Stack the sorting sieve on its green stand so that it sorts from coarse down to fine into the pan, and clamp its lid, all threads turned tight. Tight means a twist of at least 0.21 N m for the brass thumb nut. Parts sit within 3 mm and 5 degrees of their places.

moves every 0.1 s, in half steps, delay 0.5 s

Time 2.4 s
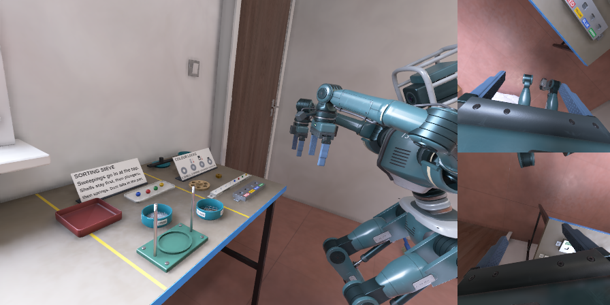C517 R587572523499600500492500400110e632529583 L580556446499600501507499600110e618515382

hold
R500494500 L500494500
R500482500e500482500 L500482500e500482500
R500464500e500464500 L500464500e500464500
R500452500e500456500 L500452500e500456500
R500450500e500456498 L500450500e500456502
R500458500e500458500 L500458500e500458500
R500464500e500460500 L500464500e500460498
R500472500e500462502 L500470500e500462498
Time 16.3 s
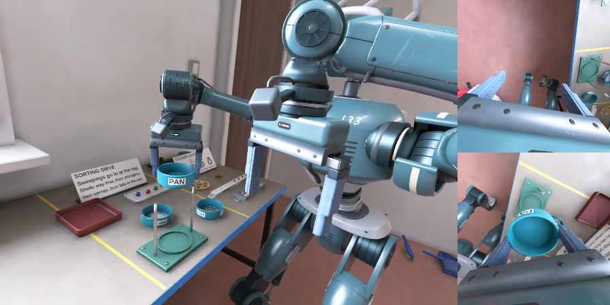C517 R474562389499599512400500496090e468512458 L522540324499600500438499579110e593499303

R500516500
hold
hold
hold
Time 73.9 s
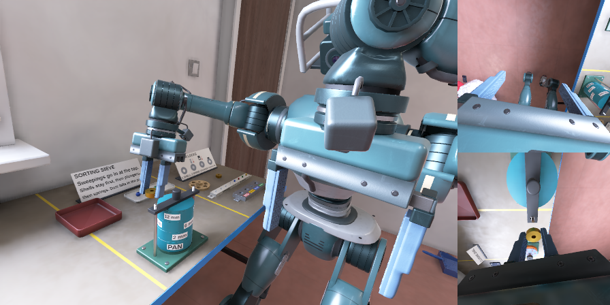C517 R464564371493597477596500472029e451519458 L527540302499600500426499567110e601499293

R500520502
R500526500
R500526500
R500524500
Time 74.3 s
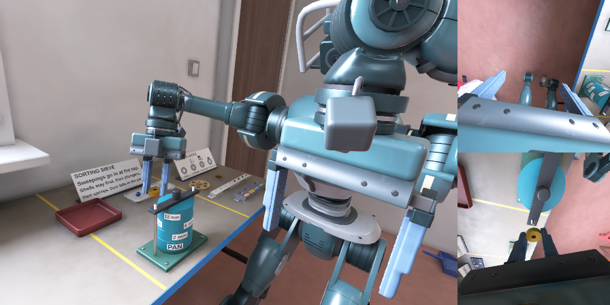C517 R465565373498597476600500493029e451520460 L527540303499600500426499567110e601499293

R500522500
R500514500
hold
hold
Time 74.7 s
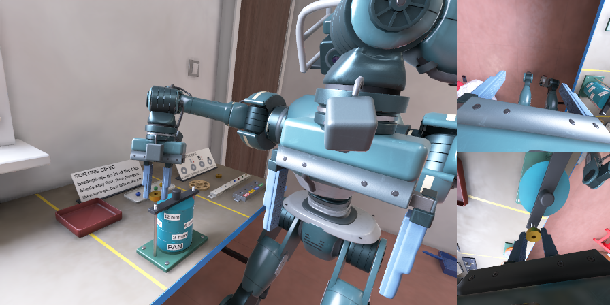C517 R465569373500597476600500499029e451522461 L527540302499600500426499567110e601499293

R498508502502500500512
hold
hold
hold
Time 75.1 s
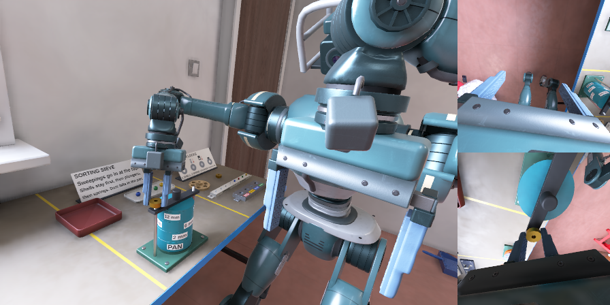C517 R465572373500597475600500499028e451522461 L527540303499600500426499567110e601499293

R502498500502500500500
R500498500506500499500
R500498500512500499500e496484478
R500498500518500500500
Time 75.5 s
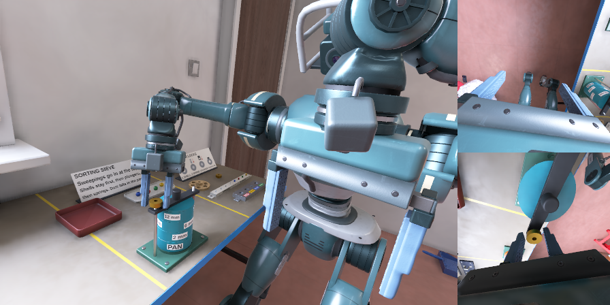C517 R465573373500597476600500499041e451523461 L527540302499600500426499567110e601499293

R500498500520500500500
R502500500522500500500
R500500502520500500500
R500500502514500501500
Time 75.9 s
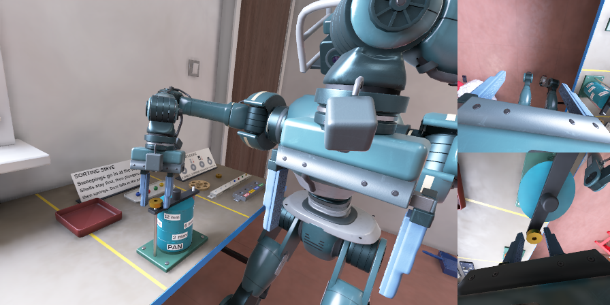C517 R465573373500598479600500499040e451522459 L527540303499600500426499567110e601499293

R500500500508500499500
hold
hold
R500500502500500500482
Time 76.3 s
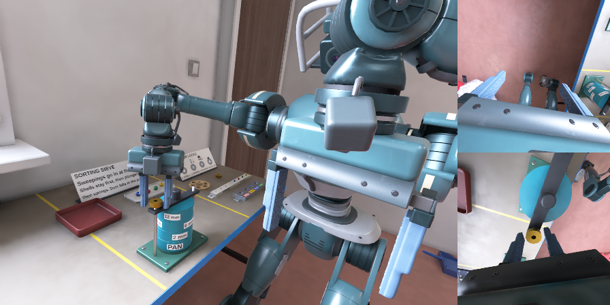C517 R465572373500600495600500499040e450519451 L527540302499600500426499567110e601499293

hold
hold
hold
R500500500500508500500
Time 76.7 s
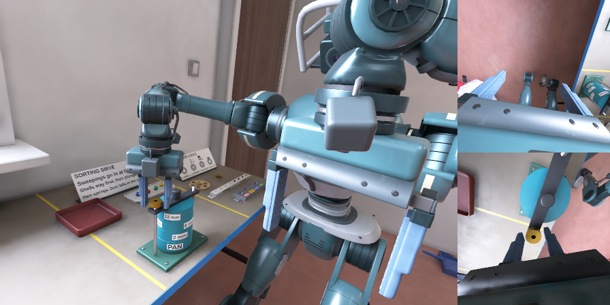C517 R465572373500600500600500499040e450518447 L527540302499600500426499567110e601499293

R500500500500546500500
R500500500500586500500
R500500500500604502500
R500500500500608502500e502492496
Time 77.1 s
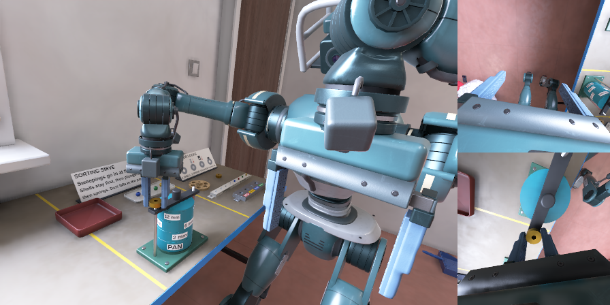C517 R465572374500600500600500499029e450518447 L527540302499600500426499567110e601499293

R500500500502610500500
R500500500502608500500
R500500500500608500500
R500500500500608500500e502492498
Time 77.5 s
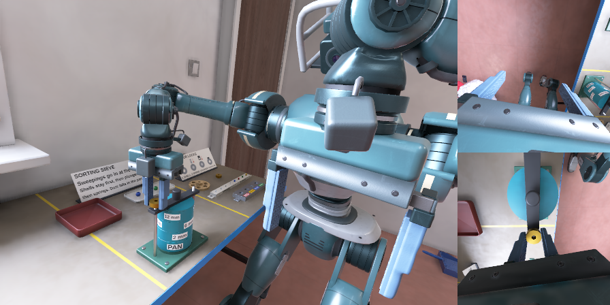C517 R465572374500600500590500456028e450519448 L527540303499600500426499567110e601499293

R500500500502608500500
R500500498500608500500
R500500500500608500500
R500500500502608500500e502490496
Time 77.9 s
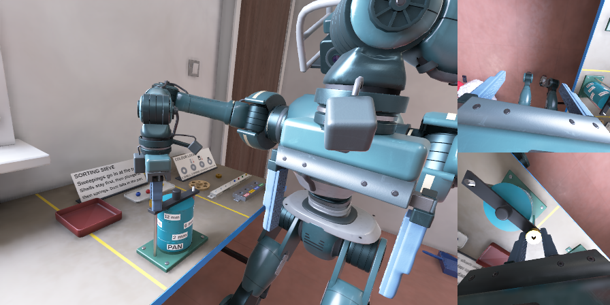C517 R465572374500600500529500404028e450518448 L527540303499600500426499567110e601499293

R500500500502608500500
R500500500500610500500
R500500500500608500500
R500500500502608500500
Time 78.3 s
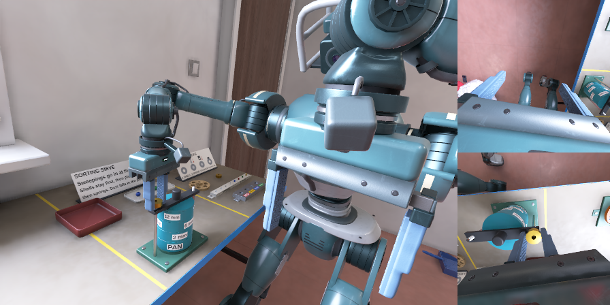C517 R465573374500600500449500414028e450517448 L527540303499600500426499567110e601499293

R500500500502608500500e502490496
R500500500500608500500
R500500498500608502500
R500500500502608500500
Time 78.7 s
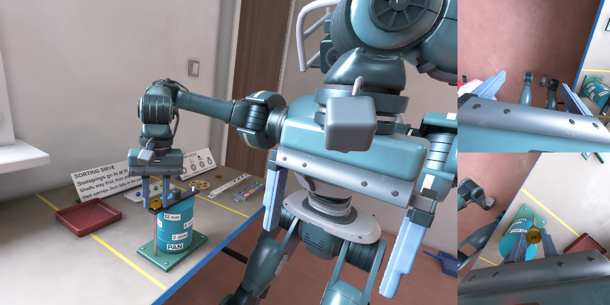C517 R465573374500600499402500480028e450516448 L527540303499600500426499567110e601499293

R500500500502608500500e502490498
R500500500502608500500
R500500498500608502500
R500500498500608502500
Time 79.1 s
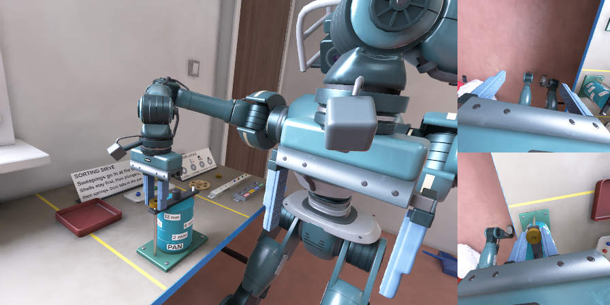C517 R465573374500600500418500558028e450514448 L527540303499600500426499567110e601499293

R502500498500610500500e502490498
R502500498500608500500
R502500498500606500500
R500500500500602500500
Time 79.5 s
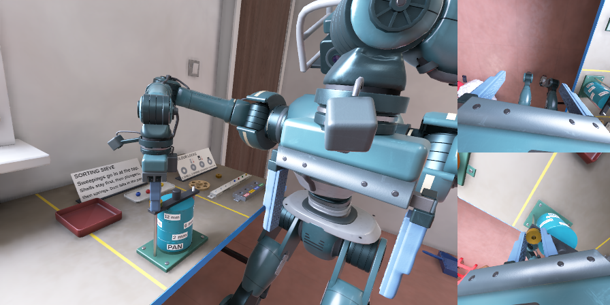C517 R465573374500600500487500599028e450513448 L527540303499600500426499567110e601499293

R500500500502564500500
hold
hold
hold
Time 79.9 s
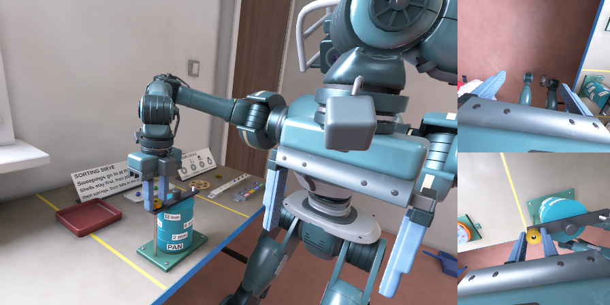C517 R465573374500600500564500577028e451512447 L527540303499600500426499567110e601499293

R500500500500500500513
hold
hold
hold
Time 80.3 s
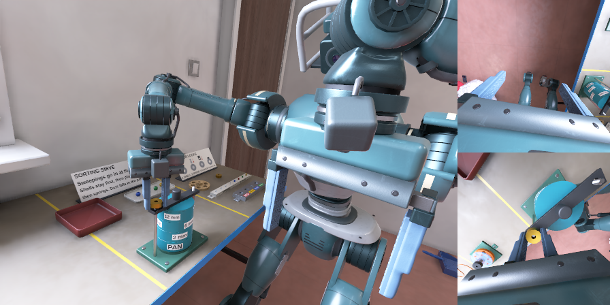C517 R465573373500600500588500547027e451512447 L527540303499600500426499567110e601499293

R500500500500474498500
R500500500500430498500e500498502
R498500502500402500500
R500498500498394500500
R500500500498390500500
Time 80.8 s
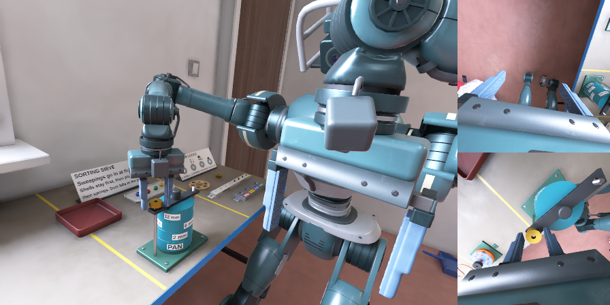C517 R465573373500600500588500547040e451512447 L527540303499600500426499567110e601499293

R500500500500390500500
R500500500500390500500e500500498
R500500500498390500500
R500500500498390500500
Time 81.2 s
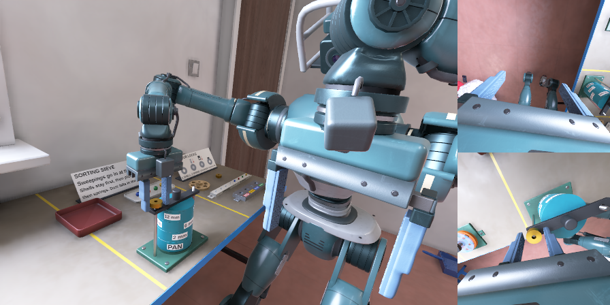C517 R465573374500600500559500581040e451512447 L527540303499600500426499567110e601499293

R500502500500390500500
R500500500500390500500e500502498
R500500500500392500500
R500500500498392500500
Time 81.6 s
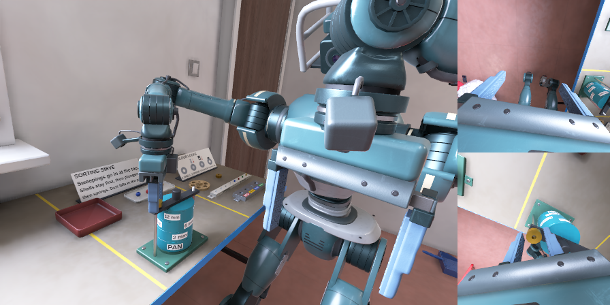C517 R465573374500600500480500598040e450513447 L527540302499600500426499567110e601499293

R500500500498390500500
R500500500500390500500e500502498
R500500500500390500500
R500500500500390500500
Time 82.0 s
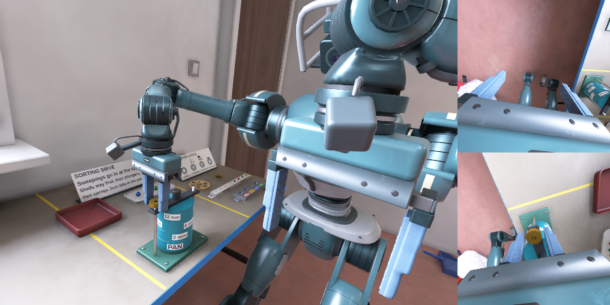C517 R465573374500600500413500550040e450515447 L527540302499600500426499567110e601499293

R500500502500390500500
R500500500500390498500e500500500
R500500500500390498500
R500500500500390500500
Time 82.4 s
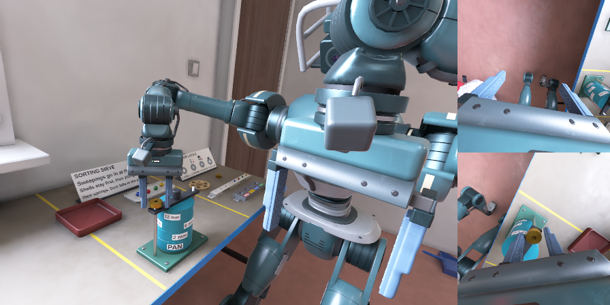C517 R465573374500600500405500470040e450516448 L527540303499600500426499567110e601499293

R500500500500390500500
R500500500498390500500e500500502
R500500500498390500500
R500500500500390500500
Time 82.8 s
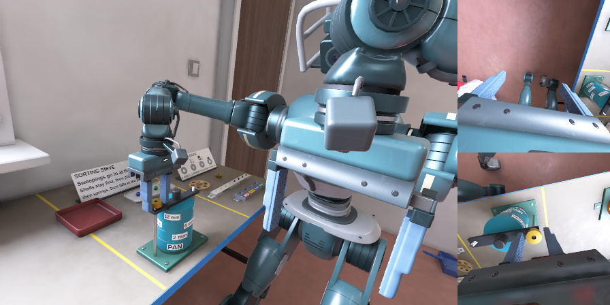C517 R465573374500600500459500409040e450517448 L527540303499600500426499567110e601499293

R500500500500392500500
R500500500500416500500
R500500500500458500500
hold
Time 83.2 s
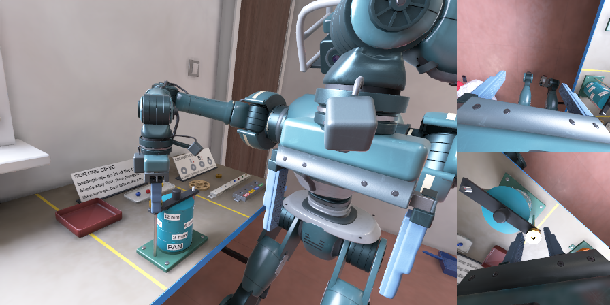C517 R465573374500600500540500408040e450518448 L527540302499600500426499567110e601499293

hold
R500500500500502500482
hold
hold
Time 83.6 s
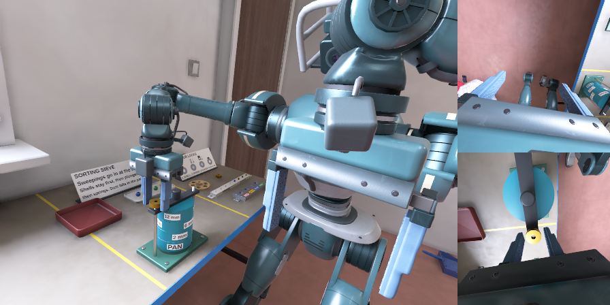C517 R465573374500600500592500461040e450519448 L527540302499600500426499567110e601499293

R500500500
hold
hold
R500500500500524500500e500494502
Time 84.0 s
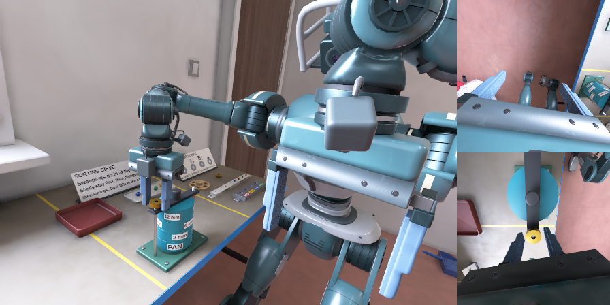C517 R465573373500600500594500466032e449519447 L527540303499600500426499567110e601499293

R500500500500568500500
R500500500500600500500
R500500500500608500500e502492498
R500500500502610500500
R500500500502610500500
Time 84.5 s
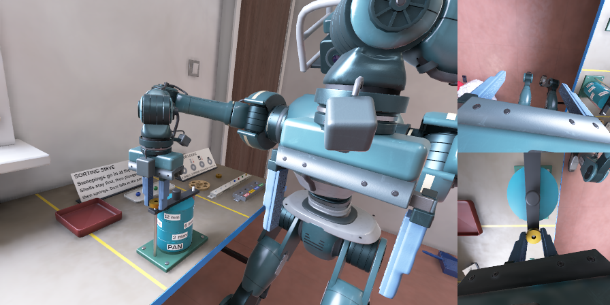C517 R465573374500600500594500465027e449519448 L527540303499600500426499567110e601499293

R500500500500608500500
R500500500500610500500e502492498
R500500500502610500500
R500500500502612500500
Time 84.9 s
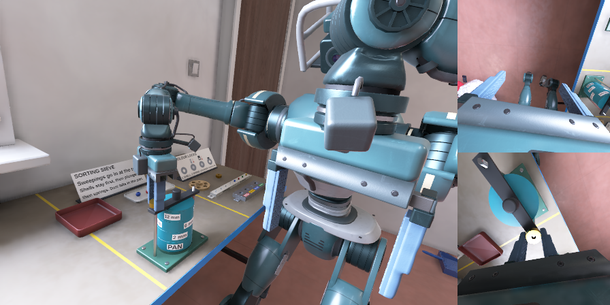C517 R465573374500600500554500416027e450518448 L527540303499600500426499567110e601499293

R500500500502610500500
R500500500502610500500e502490496
R500500498502610500500
R500500498502610500500
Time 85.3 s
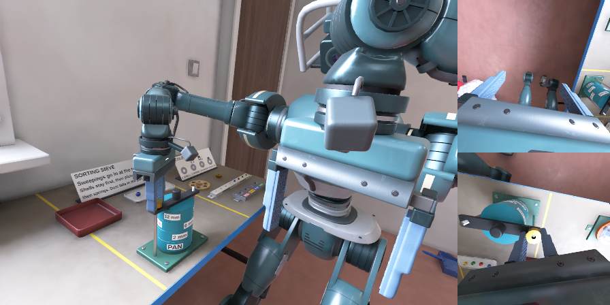C517 R465573374500600500474500404027e450517448 L527540303499600500426499567110e601499293

R500500498500610500500
R500500498500610500500
R500500498502612500500e502490496
R500500498502610500500
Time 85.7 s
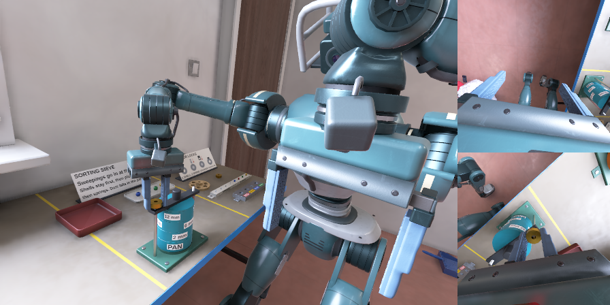C517 R465573374500600500411500455027e450516448 L527540303499600500426499567110e601499293

R500500498500608500500
R500500498500610502500
R500500498502610502500e500492500
R500500498500612500500
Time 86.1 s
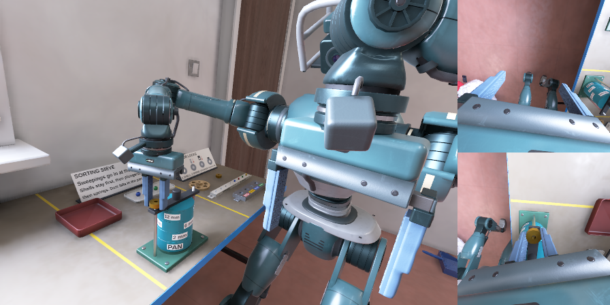C517 R465573374500600500407500536027e450515448 L527540303499600500426499567110e601499293

R500500498500610500500
R500500500502608500500e502490498
R500500500502610500500
R500500500502610500500
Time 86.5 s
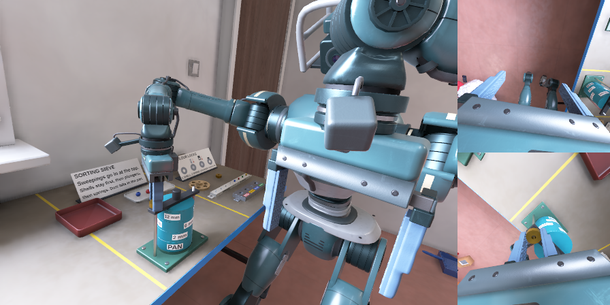C517 R465573374500600500465500594027e450514448 L527540303499600500426499567110e601499293

R500500500502584500500
R500500500502540500500
hold
hold
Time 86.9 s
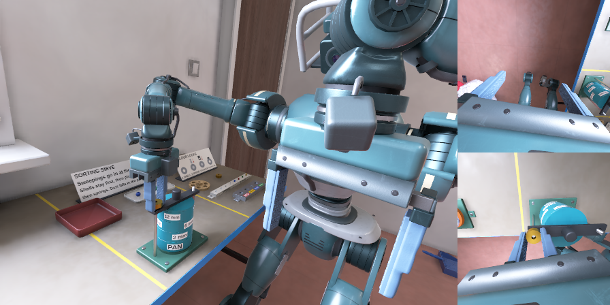C517 R465573374500600500546500589027e450512448 L527540303499600500426499567110e601499293

R500500500500500500513
hold
hold
hold
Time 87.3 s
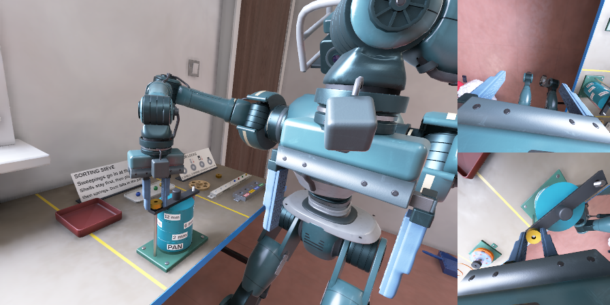C517 R465573374500600500588500548027e451512448 L527540303499600500426499567110e601499293

R500500500500492500500
R500500500500454500500
R500500500500412500500e500500498
R500500500500394500500
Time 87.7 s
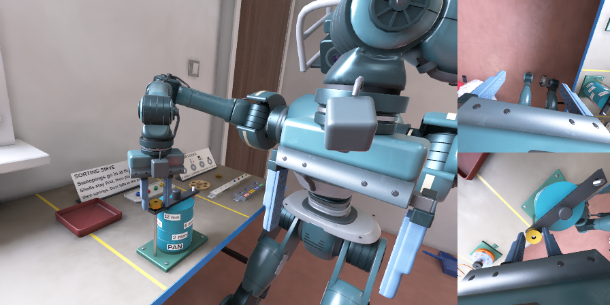C517 R465573374500600500588500547040e451512448 L527540302499600500426499567110e601499293

R500500500500392500500
R500502500500390500500
R500500500500390498500e500502500
R500500500500390500500
